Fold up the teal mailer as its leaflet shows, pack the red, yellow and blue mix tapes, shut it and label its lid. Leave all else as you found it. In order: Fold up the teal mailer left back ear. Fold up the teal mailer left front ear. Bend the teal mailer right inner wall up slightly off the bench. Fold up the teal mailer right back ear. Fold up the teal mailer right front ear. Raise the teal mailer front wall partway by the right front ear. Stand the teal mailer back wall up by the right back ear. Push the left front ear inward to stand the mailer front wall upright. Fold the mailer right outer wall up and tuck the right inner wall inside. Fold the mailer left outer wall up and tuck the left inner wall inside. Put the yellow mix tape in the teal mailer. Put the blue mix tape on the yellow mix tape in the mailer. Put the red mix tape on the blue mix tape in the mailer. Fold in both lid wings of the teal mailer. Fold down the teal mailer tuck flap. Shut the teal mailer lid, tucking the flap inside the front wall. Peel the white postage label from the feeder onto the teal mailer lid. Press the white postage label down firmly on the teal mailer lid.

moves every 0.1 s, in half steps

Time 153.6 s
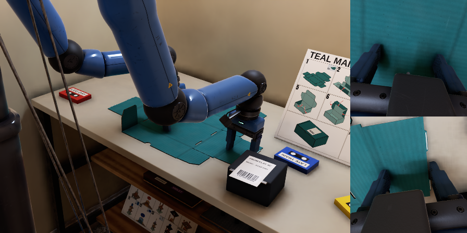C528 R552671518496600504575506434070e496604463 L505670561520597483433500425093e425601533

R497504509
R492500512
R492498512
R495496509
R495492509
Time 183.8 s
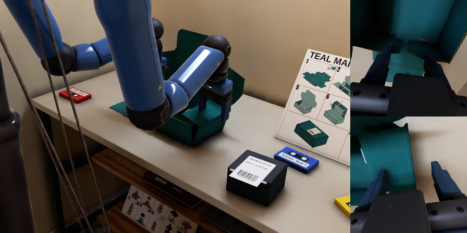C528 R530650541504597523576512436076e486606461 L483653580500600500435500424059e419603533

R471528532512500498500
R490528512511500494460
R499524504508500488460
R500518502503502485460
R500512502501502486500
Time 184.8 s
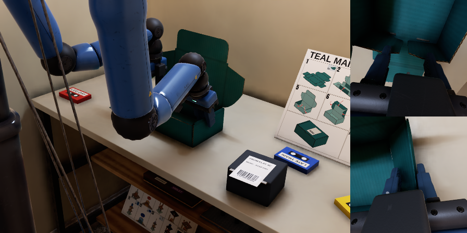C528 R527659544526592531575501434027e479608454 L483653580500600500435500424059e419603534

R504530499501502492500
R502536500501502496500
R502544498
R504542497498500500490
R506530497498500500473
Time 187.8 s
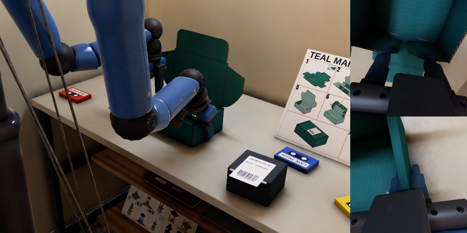C528 R529669543527591531575500433014e479608454 L482653580500600500435500424059e419603533

R505520503
R505512503
R505506505
R503504506
hold
R503506506
hold
R503506506502500498492 L498514498
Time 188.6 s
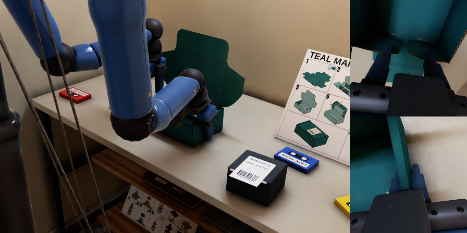C528 R529669543527591531575500433014e479608453 L483653580500600500435500424058e419603533

L498496498
L494476503500498500512
L478472522501490496500
L459484544503480493500
L452498551503464495500
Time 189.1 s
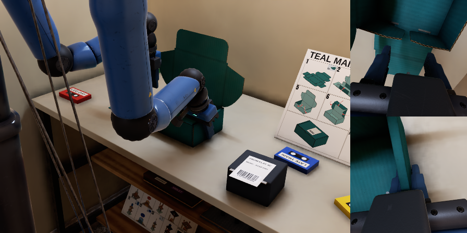C528 R529669543527591531575500434013e479608453 L477648585503600501441502419065e416604534

L454506551499450496500
R502506502 L463514541498444498500
L471518532496440501500
L478520524496436501500
L481522522494436501500
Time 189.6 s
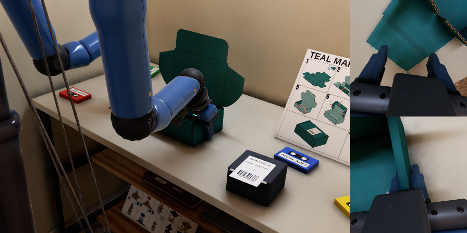C528 R529669543527591531575500434013e479608453 L468652595504600500492501400070e413604536

L481524520494438501500
L481524520494438501500
L481522520494438499500
L481522522496438499500
L481528522496440501500
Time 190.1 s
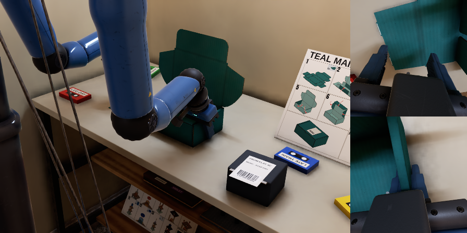C528 R529669543527591531575500434013e479608453 L462658601505600497551495414070e411604539

L485532517494446501500
L490544512496462501500
L495554507498480500500
L496542503500492500500
L498522502
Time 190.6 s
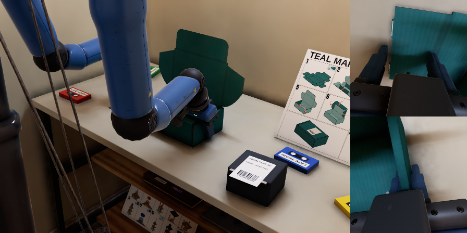C528 R529669543527591531575500434013e479608453 L459670603505600495575493434070e411603541

L500512500
L502508500
L502506500
hold
hold
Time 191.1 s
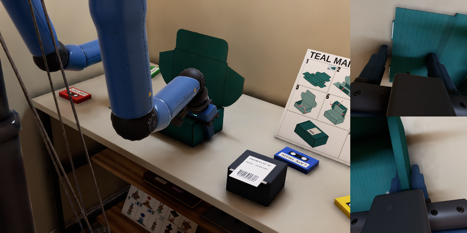C528 R529669543527591531575500434013e479608454 L459671603505600496575494434070e411603541

L511504492
L518502485
L514500487
L507496495
L507490495
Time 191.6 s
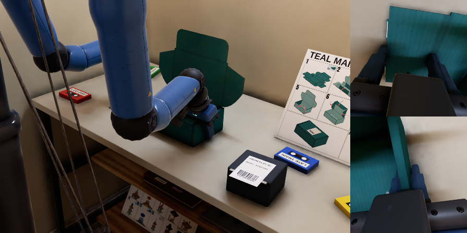C528 R529669543528591530575499434013e479608453 L461671602505600496575494434072e412603540

L507486495
L509482492
L508478490
L512474488
L516472485
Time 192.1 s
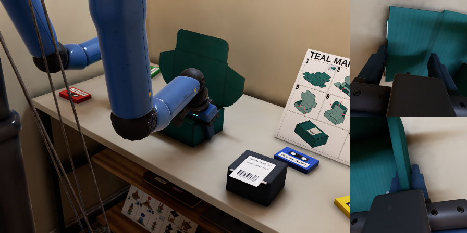C528 R529669543528591530575499434013e479608453 L462665601504600496575494434073e412603539

L518472485
L519474482498500498493
L521478480
L522480478497502496492
L524484477495502497500
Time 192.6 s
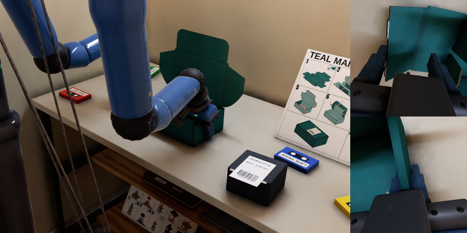C528 R529669543528591530575499434013e479608453 L465657598504600498575496434068e413603538

L526490475495502497492
L526494477
L522500478495500497492
L516504485
hold
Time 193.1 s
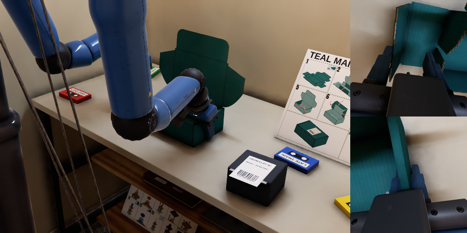C528 R529669543528591530575500433013e479608454 L470653594504600497575495434055e414603537

hold
hold
L472496523502500498485
L441482547508500499465
L436484554512498498500
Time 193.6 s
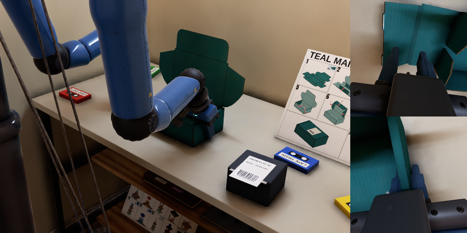C528 R529669543528591531575500434013e479608453 L464651599504600500575497434027e412604537

L442500549514498498500
L446518548510500498500
L448532548
L458548540
L472558527
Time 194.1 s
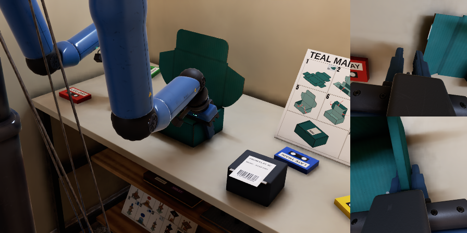C528 R529669543528591531575500434013e479608453 L449657611506600507575500434020e407605538

L488560512
L502554500
L514536489
L521516482500500500514
L523488480
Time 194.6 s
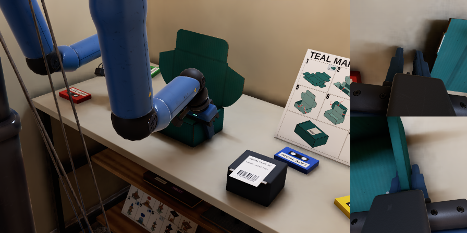C528 R529669543528591531575500434013e479608453 L450669611506600507575500434020e407605538

L523462480500500500530
L526450477
L531452470500500500527
L539452467
L540452464500500498513
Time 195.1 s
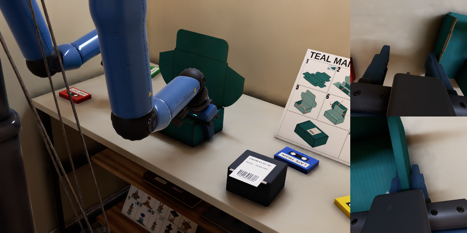C528 R529669543528591530575500434013e479608453 L458656604506600507575500434063e408605535

L541456466501500494500
L542464464500500488500
L550474459500502488500
L556484451498502490500
L562496446496502491500
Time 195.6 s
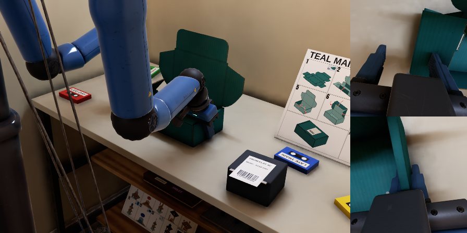C528 R529669543528591530575500434013e479608453 L471647593514599508574494433076e409606531

L562508448498502488500
L562518450498502488500
L555522456500502488500
L534526476504502489500
L513530492508500490460
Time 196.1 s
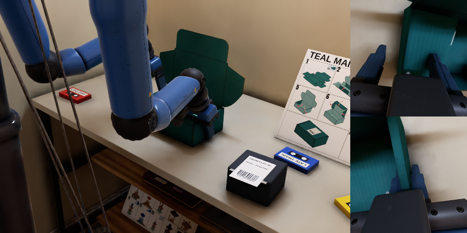C528 R529669543527591530575500434013e479608454 L486651581525597508572487432076e409606527

L504526497513498494460
L502518500515498495460
L502512500514498498500
L500510500513498502473
L500512502513498502500
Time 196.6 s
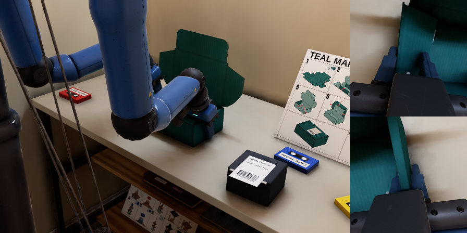C528 R529669543527591531575500434013e479608454 L486656580528594520573493432037e405608523

L500516502512498500493
L498520500512496500500
L498524500511496502495
L498530502508498501500
L500536500
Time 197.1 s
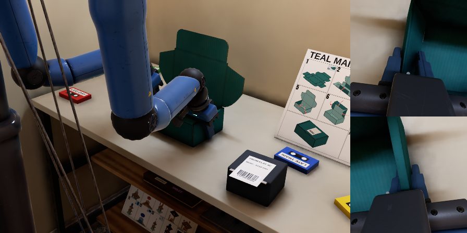C528 R529669543527591530575500434013e479608454 L486660581528591531575500434027e402608520

L498542500502500500500
L496542503500500502472
L497532505
L500524502
L502522502
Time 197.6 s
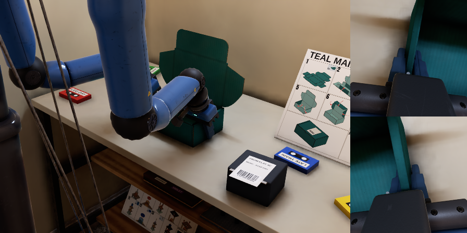C528 R529669543528591530575499433013e479608454 L485664582529590532575500434014e401608520

L502520502
L502520502
hold
hold
hold
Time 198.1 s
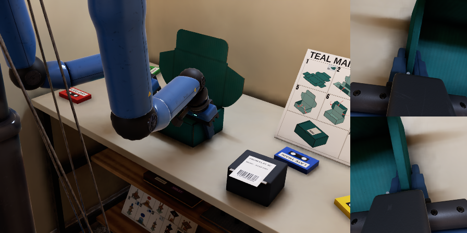C528 R529669543528591530575500433013e479608454 L485664582529590532575500434013e401608520

hold
hold
hold
hold
hold
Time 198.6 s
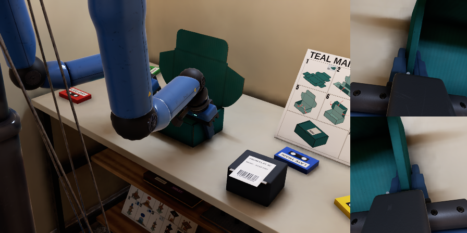C528 R529669543528591530575500433013e479608454 L485665582528590532575500434013e401608520

hold
hold
hold
hold
R500506502504500497507 L504528501498500500507
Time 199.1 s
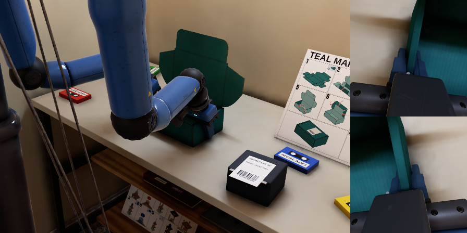C528 R529669543528591530575500433013e479608454 L485665582528590532575500434013e401608520

L504536501
L502546502
R503506506 L502556502498498502507
R503506506504500497507 L504546501498500500507
L502548502500500500500
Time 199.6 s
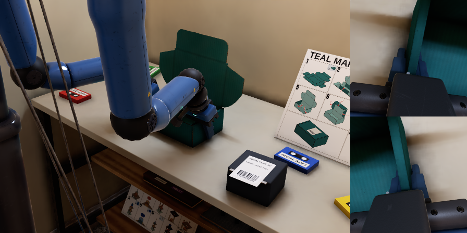C528 R529669543528591530574500433014e479608454 L485669582528591531575500434015e402608521

L503546504500500500507
L503542504
R503508506502498500500 L505530503
R503506506 L505518505
R503502506 L505506505
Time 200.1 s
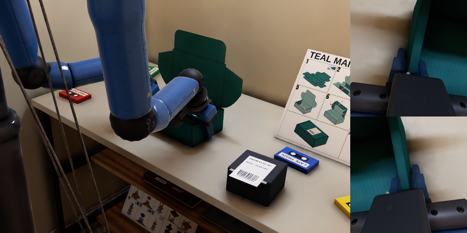C528 R529669543528591531574500433014e479608453 L485669581526592530575500434014e403608521

R503500506502498498522 L505496505505500495522
R503498504 L505494505
R502498502502500500500
hold
hold
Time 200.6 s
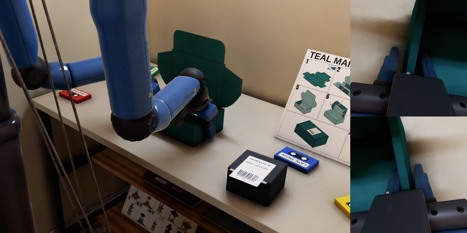C528 R529668543528591531574500433030e479608453 L485668582528591532575500434036e402608520

R500502500 L500502498
hold
L500502500
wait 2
R500478502 L500470500
R500450502 L500434500
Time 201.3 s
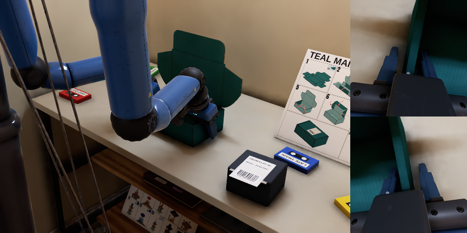C528 R529667543528591531575500433036e479608453 L485666582528591532575500434036e402608520

R498432500 L498412500
R500426498 L490408500
R517430491494496499500 L462428501
R539442481487492498500 L436458503
R558470469484490499500 L430484506
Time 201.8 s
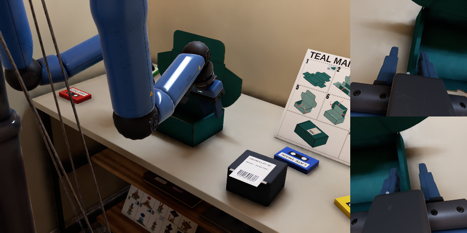C528 R533648541528592529577497436036e480608455 L477646582528590532575500434036e397609517

R570494461482488501500 L442498504
R573506454480486502500 L468502502
R574508450480484500500
R572510447481484497500 L500500500
R569508445481486497500
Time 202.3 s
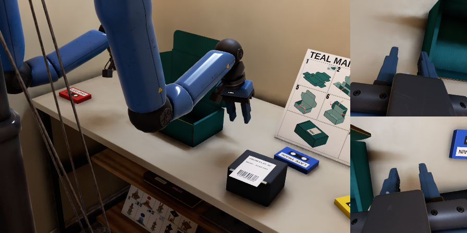C528 R553649528525596515585486449036e488606459 L469645583528590532575500434036e392609514

R565508444481484497500
R563506442481484497540
R562504440481484497540
R564502440483482497540
R562502440486480499540
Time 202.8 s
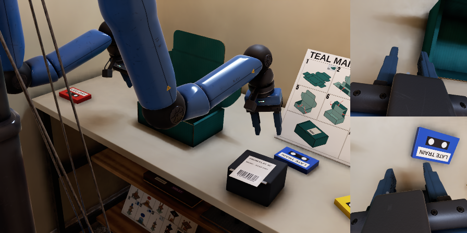C528 R571650512525597503591477466057e495604460 L469645583528590532575500434036e392609514

R562500438486480500530
R562500436486480500500
R560500439486480500500
R560498439486480502500
R560498437487478504500
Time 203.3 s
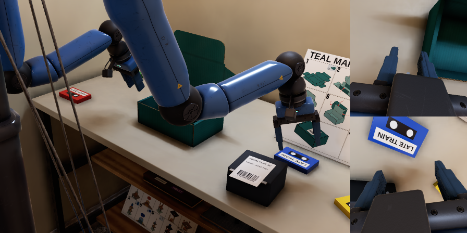C528 R589650495524597495596476488087e505602460 L469645583528590532575500434036e392609514

R555500433485478507500
R553500430485480507500
R548502426485480509500
R541504424486480513500
R539504422486482515500
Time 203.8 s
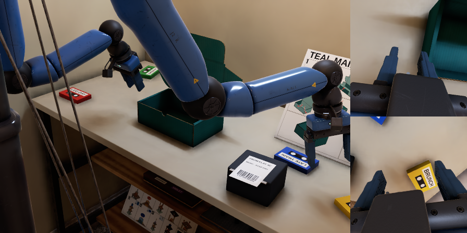C528 R603651475517598486598485511087e517596458 L469645583528590532575500434036e392609514

R539506424486482513500
R538506430488482512500
R536506439488484510500
R530504450489486508500
R524502461493488505500
